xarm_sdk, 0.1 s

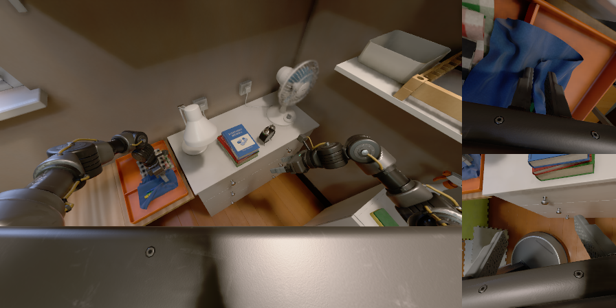R 433 -209 249, 23 60 -76, 69 -65 -30, 90. L 459 368 40, -23 -21 -95, -71 -63 31, 17. Base. Head 0 58. Camera 119 0 844, 53 0 -85, 0 -100 0
right.set_servo_cartesian([433.0, -209.0, 249.3, -158.3, -34.7, 33.9])
right.set_gripper_position(695)
left.set_servo_cartesian([458.7, 368.1, 39.6, 161.9, -0.1, -48.7])
left.set_gripper_position(132)
base.move(0.0, 0.0, 0.0)
head.move(0.0, 58.1)

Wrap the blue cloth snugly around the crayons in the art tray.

right.set_servo_cartesian([432.9, -209.1, 249.3, -158.4, -34.7, 33.9])
left.set_servo_cartesian([458.6, 369.9, 51.6, 163.3, 0.0, -48.2])
left.set_gripper_position(171)
base.move(0.1, 0.0, 0.0)
